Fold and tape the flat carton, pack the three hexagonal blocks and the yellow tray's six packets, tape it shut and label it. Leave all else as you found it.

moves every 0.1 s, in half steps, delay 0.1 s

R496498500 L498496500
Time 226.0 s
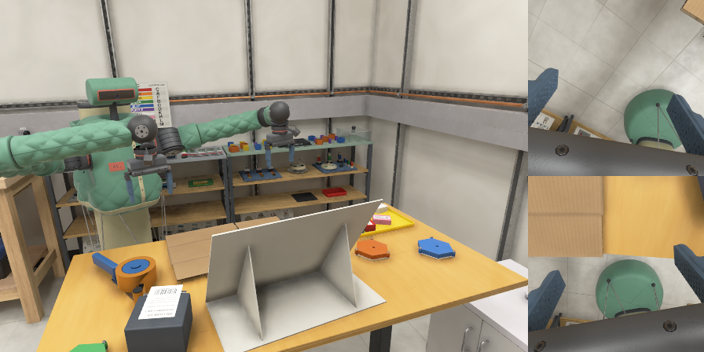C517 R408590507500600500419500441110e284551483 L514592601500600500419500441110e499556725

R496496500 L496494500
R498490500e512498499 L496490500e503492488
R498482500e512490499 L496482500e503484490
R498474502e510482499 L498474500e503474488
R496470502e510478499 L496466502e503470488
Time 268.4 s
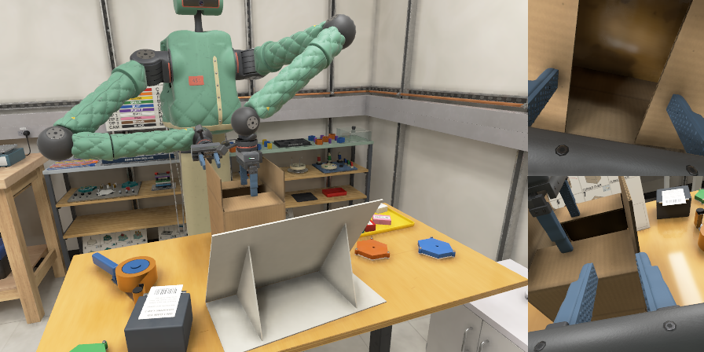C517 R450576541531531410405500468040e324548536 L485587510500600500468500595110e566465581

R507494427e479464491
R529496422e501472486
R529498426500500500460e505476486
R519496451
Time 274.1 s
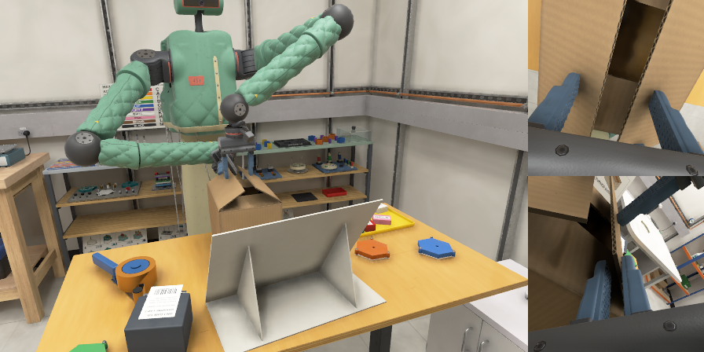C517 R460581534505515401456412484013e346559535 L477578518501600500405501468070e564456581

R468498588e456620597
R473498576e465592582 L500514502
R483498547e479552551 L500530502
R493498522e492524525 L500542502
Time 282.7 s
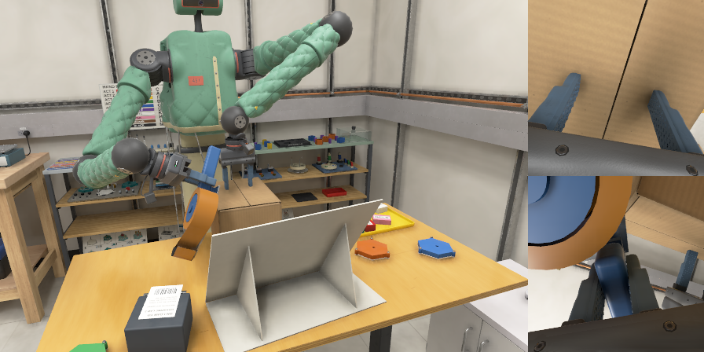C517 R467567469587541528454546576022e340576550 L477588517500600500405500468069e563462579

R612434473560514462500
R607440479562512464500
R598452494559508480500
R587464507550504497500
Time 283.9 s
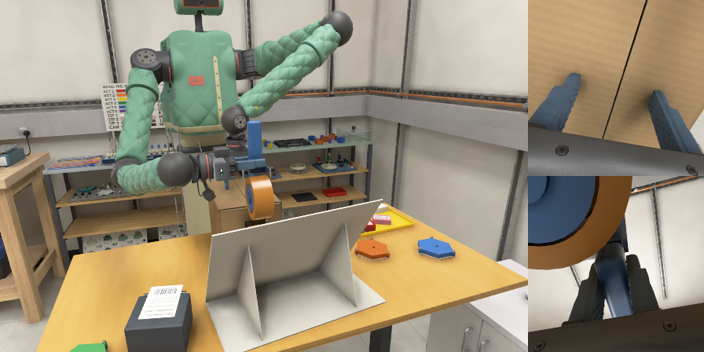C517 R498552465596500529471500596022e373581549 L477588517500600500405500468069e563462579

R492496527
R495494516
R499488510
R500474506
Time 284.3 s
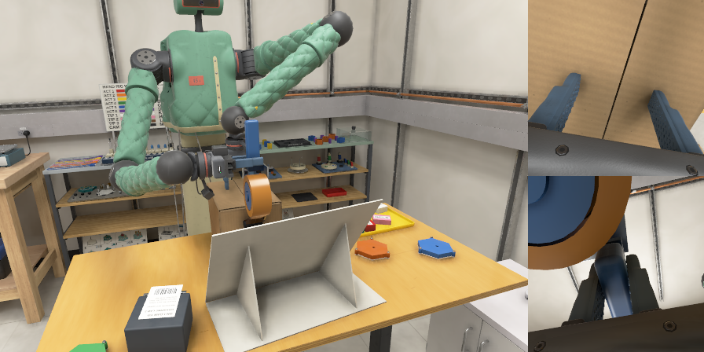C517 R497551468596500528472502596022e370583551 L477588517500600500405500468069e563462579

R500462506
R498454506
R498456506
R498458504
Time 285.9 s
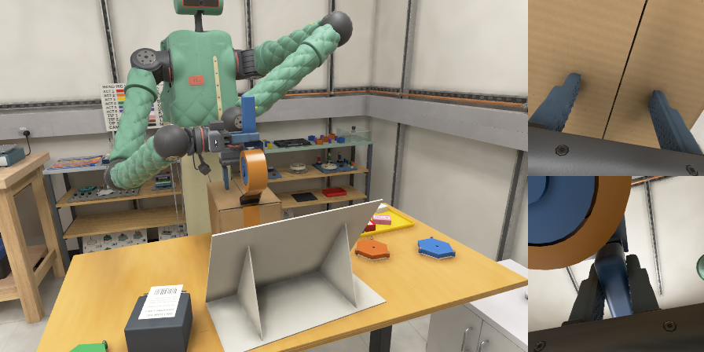C517 R495537476596500528472500596022e367582550 L477588517500600500405500468069e563462579

R485506549 L504502504500502500500
R490504531 L517482509500512500500
R497504514 L529462512498526500500
L531462510494550502500e530490526
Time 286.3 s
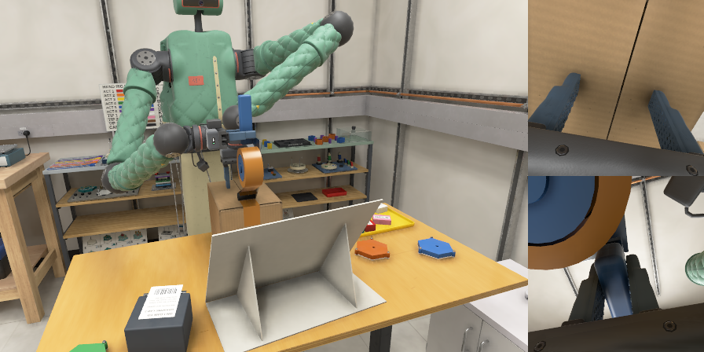C517 R492537483596500528472499596022e362586554 L479586518500600500404500473070e564462580

L527480510494572504500e532506524
L523494509492582505500e529520520
L518498507492582505500e531528520
L518498507492584503500e531528520
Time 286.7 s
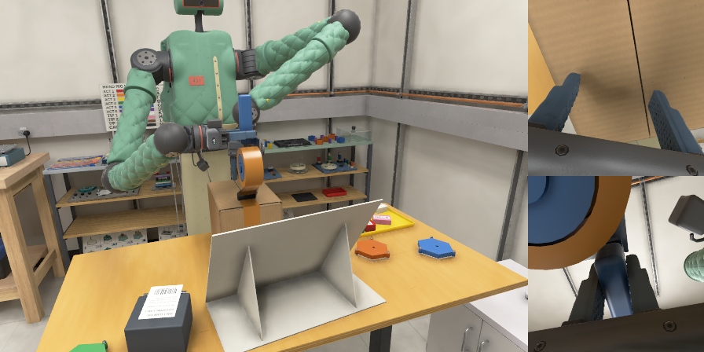C517 R492537484596500529471500596022e361586554 L485582519495600495405497530070e573461588

R499504508496500498500 L521498509492584503500e529526520
R488502539488500497500 L521498509492584505500e531532522
R479500574480500493500 L519498509492584505500e529530522
R472502594473500492500 L517500509490584505500e525532518
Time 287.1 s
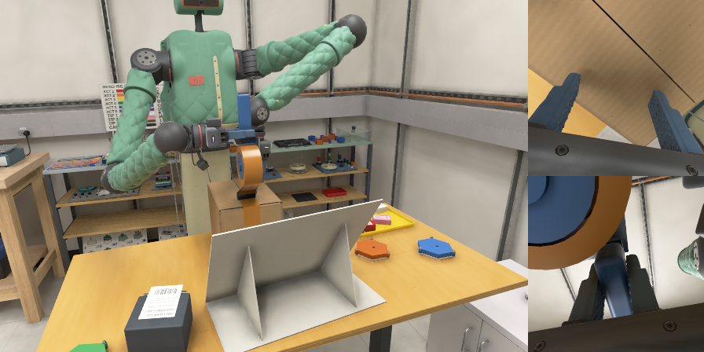C517 R491536488596500528472505596022e360587556 L488582520490599495433497574070e578464592

R468504598471500492500 L515504509492578505500e521534515
R468506598473498492500 L510520507496550502500
R470508596475498492500 L506534504
R470510592476498494500 L502526500
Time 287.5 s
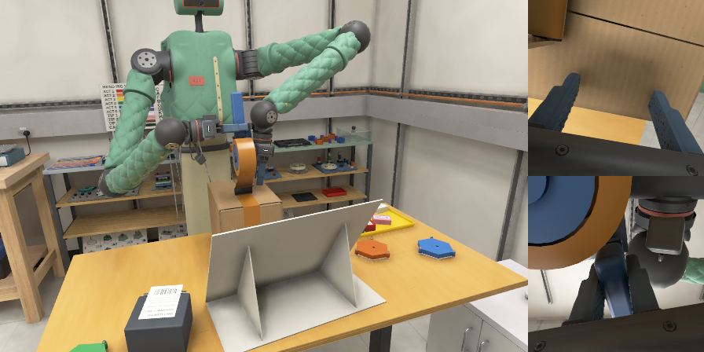C517 R486536508596500528473525593022e351595566 L491585522485599496471499596070e583468596

R470512592476498494500
R470514596476498494500
R470514594478498493500
R472516592478500493500
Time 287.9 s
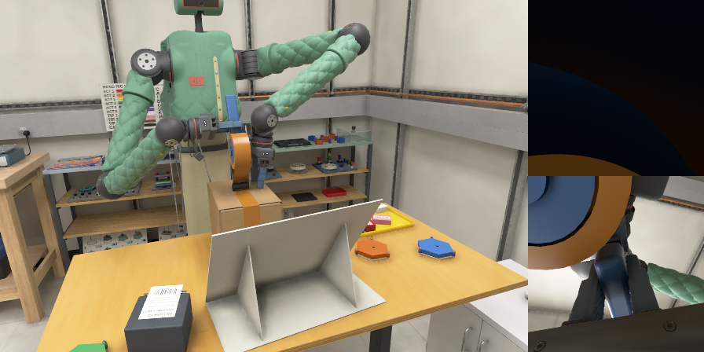C517 R479538529596500528475546585022e341602580 L492587522485599496471500596069e583470596

R472518590480500493500
R472520590480498493500
R472522590480498495500
R473524586480498495500
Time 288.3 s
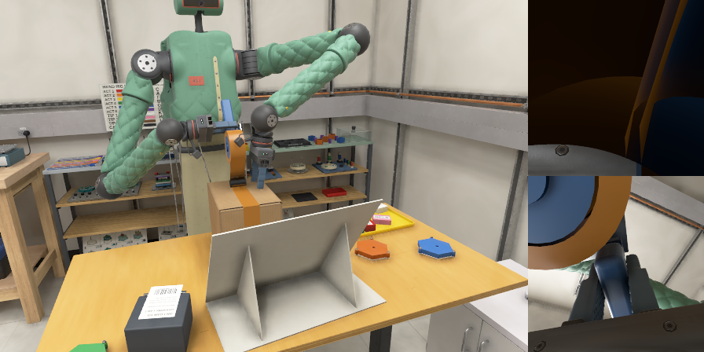C517 R474541544596500528478560577022e335606590 L492587522485599496471500596069e583470595

R473526586480500493500
R475526584482500495500
R475526584482498495500e466510566
R473528584482498495500e466510570
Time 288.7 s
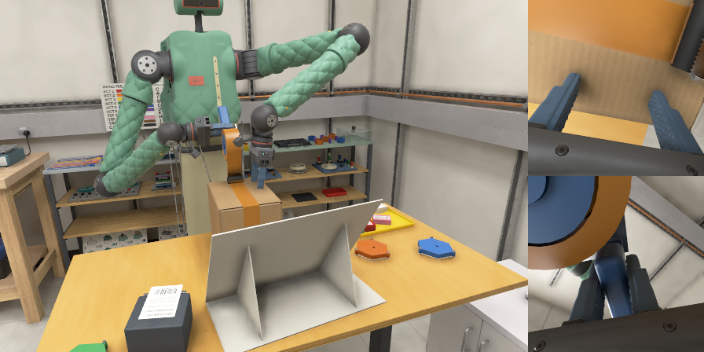C517 R469547563596500528482575563022e324609608 L491587522485599496471500596069e583470595

R473532582480498495500e465508574
R473540586476500494500e459506581
R474548588471500492500e455500587
R479560572469500490500e461500583
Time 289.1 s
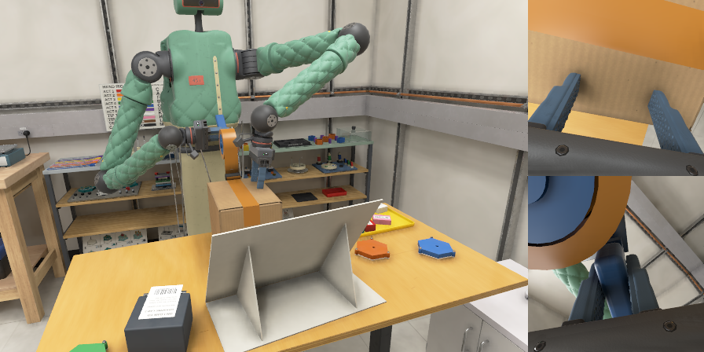C517 R464555581596500528486586548022e315611626 L491587522485599496471500596069e583471595

R485562545467498490500e476498564
R499546508478498493500
R505526486488500497500
R507524484494500498500
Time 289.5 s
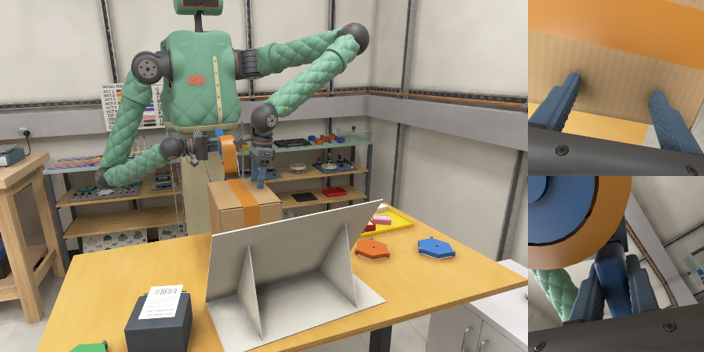C517 R462565584596500529490593534022e312610635 L492587521485599496471500596070e583471595

R503530492
R502534498
R500536498
R500536498
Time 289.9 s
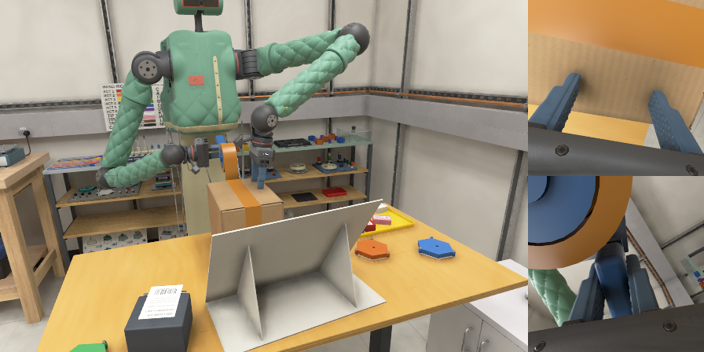C517 R463573583596500529490593534022e312611637 L492587521485599496471500596070e583471595

R500534496
R502524496
R502510496500500500500
R503494492529500510500e509504481
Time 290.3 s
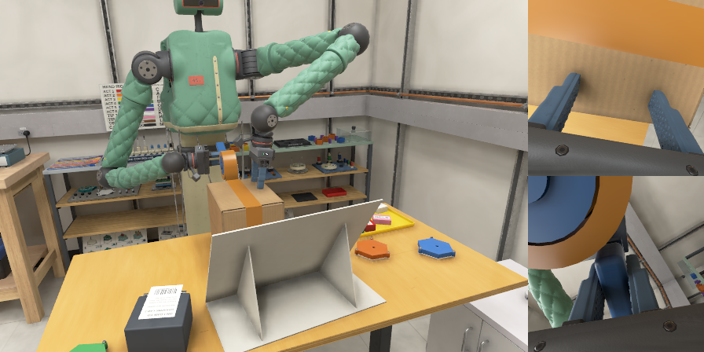C517 R463578583596500529490593535022e312611639 L492587521485599496471500596070e583471595

R507482482559502518500
R510484467574502523500
R515498453578500523500
R518514439580500523500
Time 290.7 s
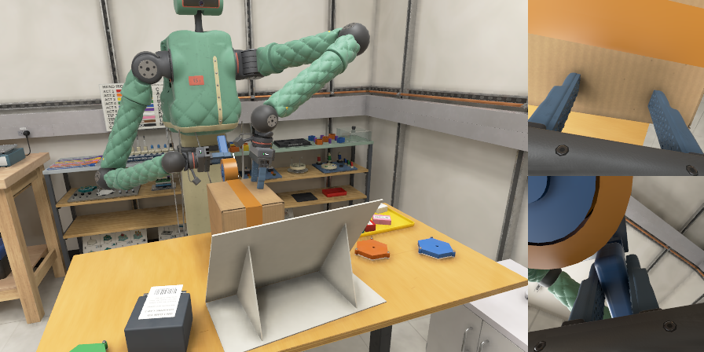C517 R464577577596501529478567571022e312610634 L492587521485599496471500596070e583471595

R520528437572500521500e529504448
R513522459543500515500e522504469
R505506486514502505500e513502485
R500498502e506502496
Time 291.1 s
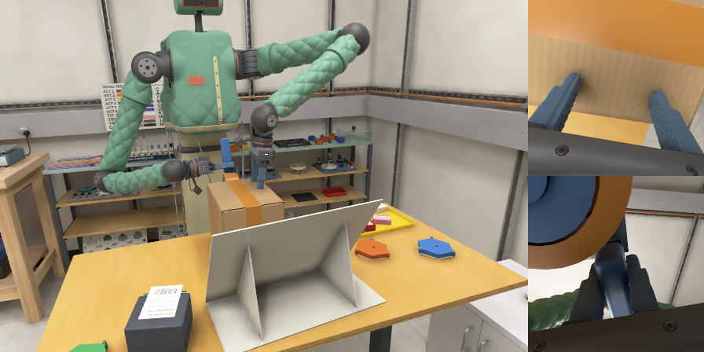C517 R468582567596500529472529592022e316611624 L492587521485599496471500596070e583470595

R498496504e506502496
Re508502494
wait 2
R498498500
hold
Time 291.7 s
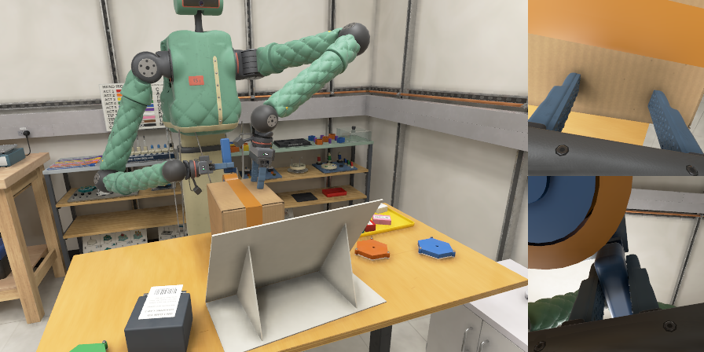C517 R468582567596500528473529592022e316611624 L492587521485599496471500596070e583470595

hold
hold
R462500506492500525500 L521474511498500502500
R424504507483500549500e397428424 L541452513498500506505
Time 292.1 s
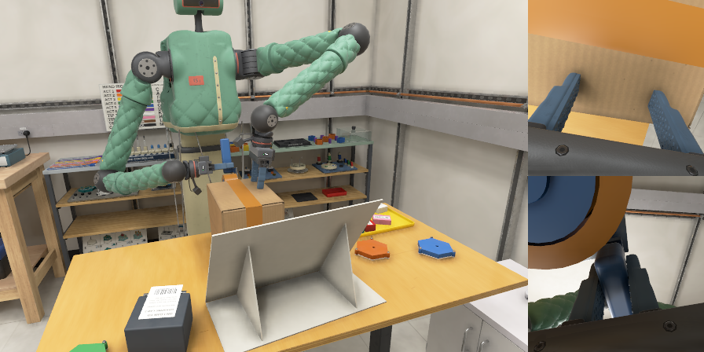C517 R467582567596501528472529592022e316610624 L492587521485599496471500596070e583470595

R390508497477500556500 L545460511495500518500
R381518486473496548500 L534490506492500529506e556546565
R378526468458486539500 L534512502488500535500e554568565
R381530451440474530500 L536516498488500539504e555578571
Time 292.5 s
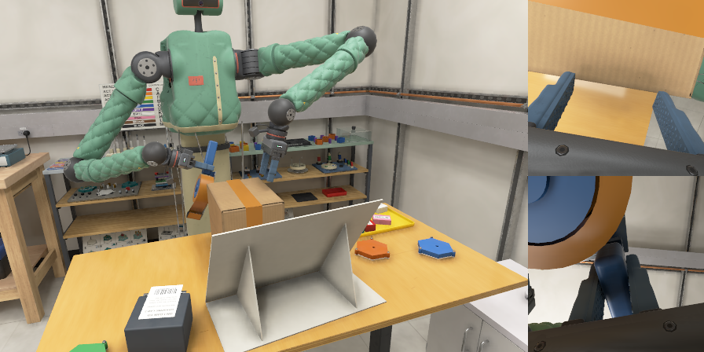C517 R445585565588540526461531587022e292593612 L500582523471595492472500596079e594472608

R386536437434464526500e456440469 L538520500488500539500e548586569
R387542427434462526500e439412452 L536520500488498539505e540590568
R397546420441460524500 L530520500486498537500e532590562
R398546406443458524500 L526520498486500537500
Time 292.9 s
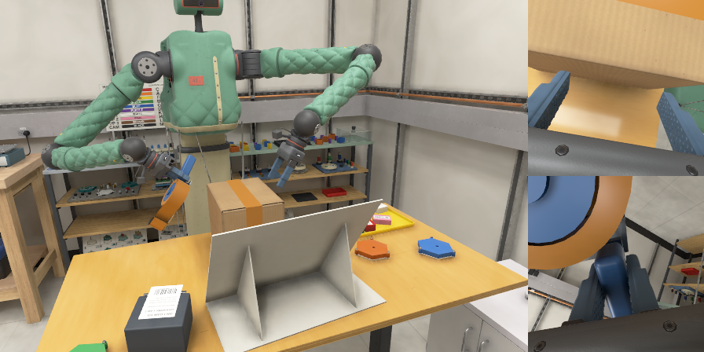C517 R422594552572566521435553555022e276576605 L507586522447583485471499596088e604488622

R412550403452456525500 L518524499488500537500
R419548397453456525500 L514528497488500537500
R431550392457454525500 L506532496488500537500
R437552388460454527500 L500536494486500539500e490610529
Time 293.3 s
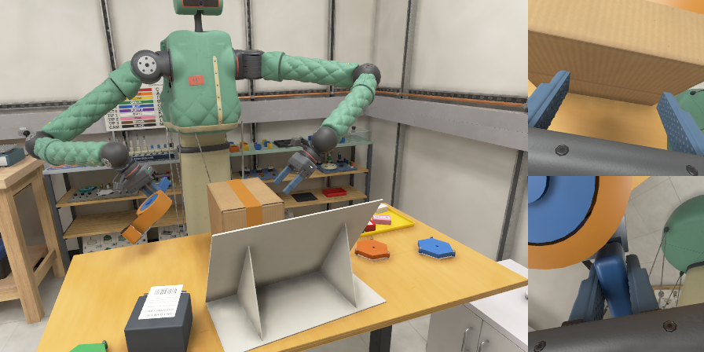C517 R404605532553583517415552513022e269562595 L511592521428566479472500596088e609506634

R445550385464454526500 L494536492486500539500
R450550383466452526500 L490540493488498539500
R458552380468448528500 L486540493488498537500
R466552382470446528500 L486540495488500537500
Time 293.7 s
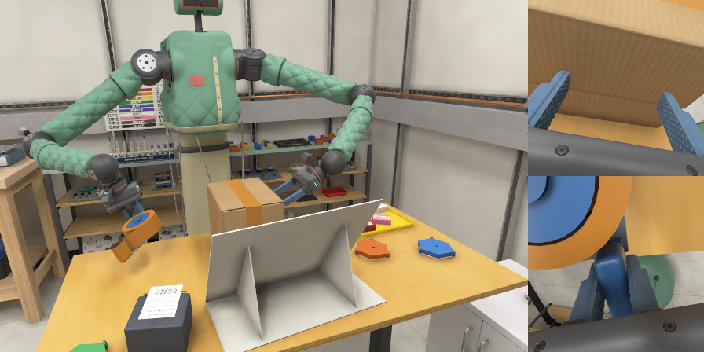C517 R392617508532594511410533471022e275560584 L509600519413542474471499596088e606528641

R472550382474444530500 L488538495486500537500
R479550383476442532500 L488538495488500535500e444618508
R485548391480442527500 L494524498494498524500
R492544406485448519500
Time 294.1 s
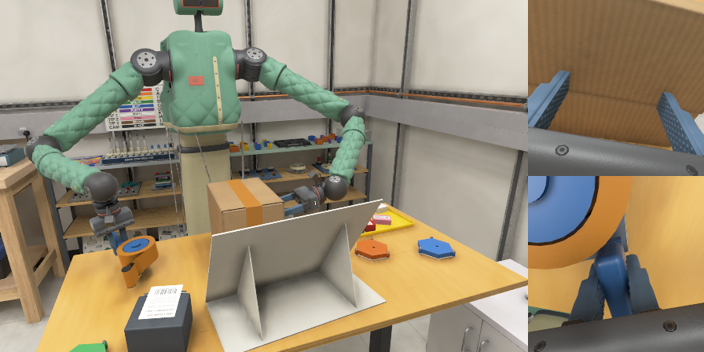C517 R385630481504600503429505430022e291562566 L507609517405517472472499596088e596554645

R498532434491468509500
R503524460494486502500
R503512484
R504504498500500498528
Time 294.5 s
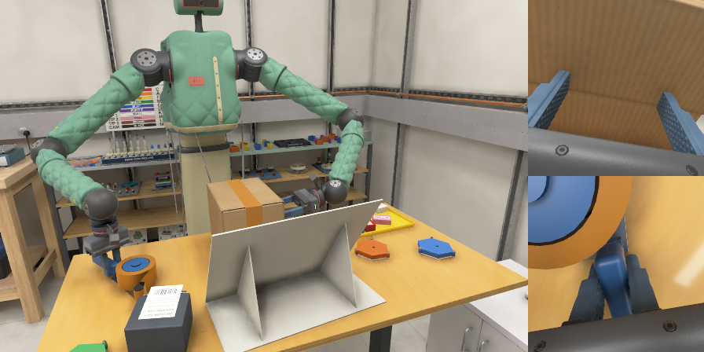C517 R385636470499600500440499420022e298563561 L507608517405516472471499596088e596554646

R502498502
hold
R502496502
hold
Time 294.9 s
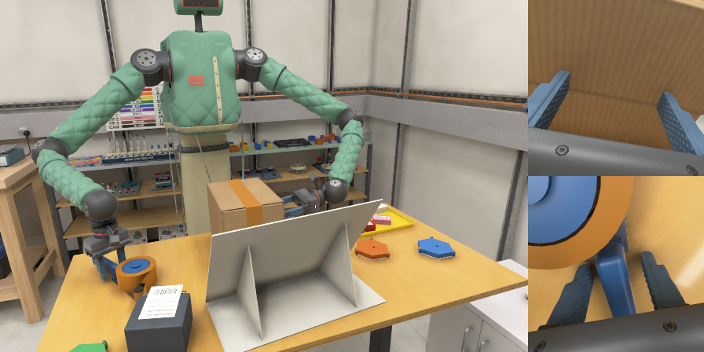C517 R385636470500600500440500420050e298563561 L507608517405516471471499596088e596554646

hold
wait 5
R500496504
hold
R500496502
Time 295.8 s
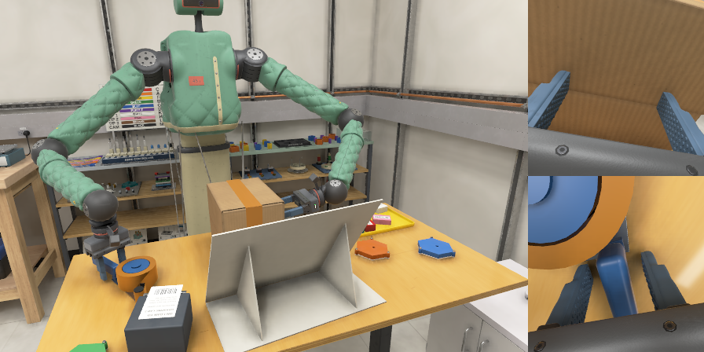C517 R385636471500600500440500420050e298563561 L507608517405516472471499596088e596554646

hold
R500488502
R500444502
R502396502500500500503 L500498502498500500500
R514374507500496496500
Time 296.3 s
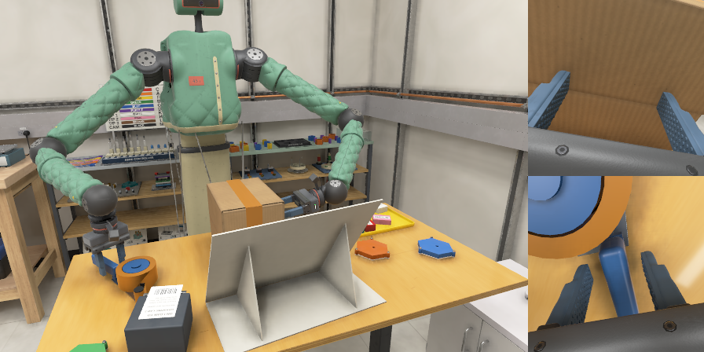C517 R385626470500600500440500420052e296560560 L507609517405516471471500596088e596554646

R531384518501490488517
R564404532502470468500 L500496502
R593426544503454448516
R612440555504444436500
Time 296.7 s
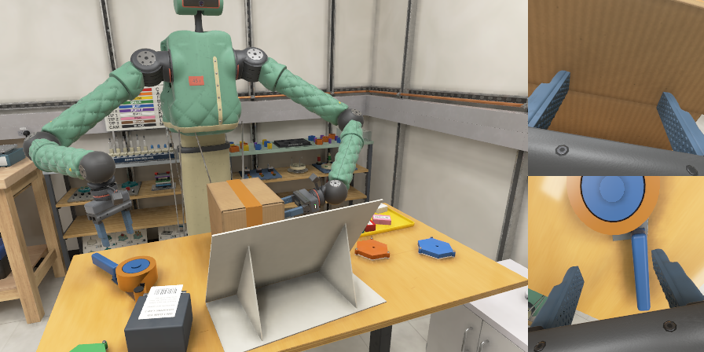C517 R397606476520598502457511410086e293557561 L507609517405516471471500596088e596554646

R620444558504444432505
R618452557499452426500
R610460553495462422500
R601466550493472418500
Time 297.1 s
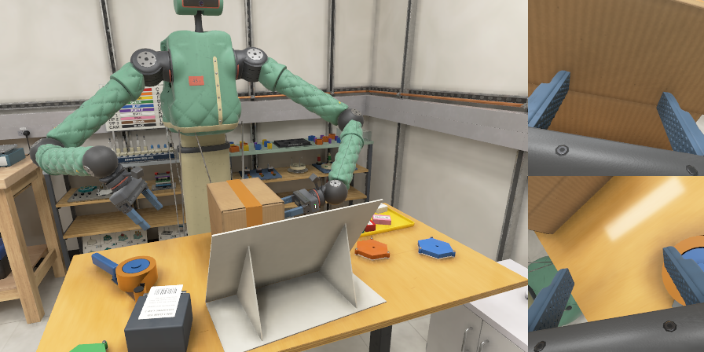C517 R418597485557581514495521402091e295563564 L507609517405516471471500596088e596554646

R601468550490476412500
R591476546490478412500
R587488545493480416500
R572516535494486438500
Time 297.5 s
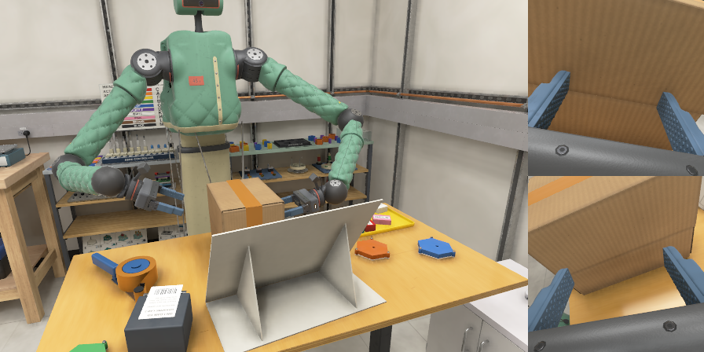C517 R438591495590537524523508403091e304582575 L507608517405516471471500596088e596554646

R558548526498492464500
R543580521499496482500e566544524
R529590514e549528515
R513562509
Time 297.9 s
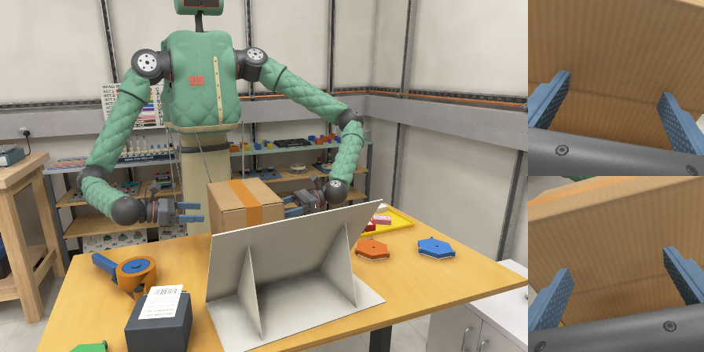C517 R450605499595516528529500404091e322598585 L507609517405516471471500596088e596554645

R504526504
hold
hold
hold
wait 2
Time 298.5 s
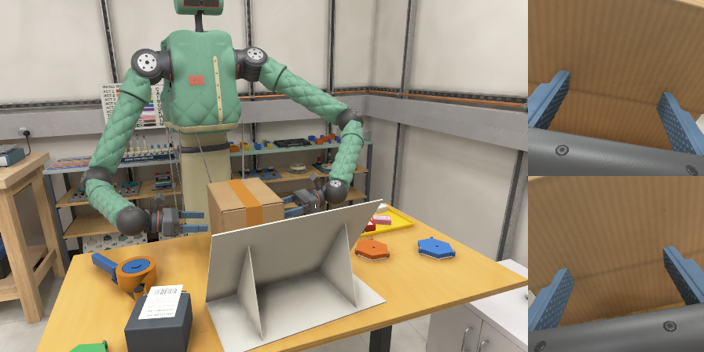C517 R451609500595516528529500404091e323599586 L507609517405516471471500596088e596554646

R496498500
hold
hold
hold
R518496497500496500500 L488498495500498500500e485520491
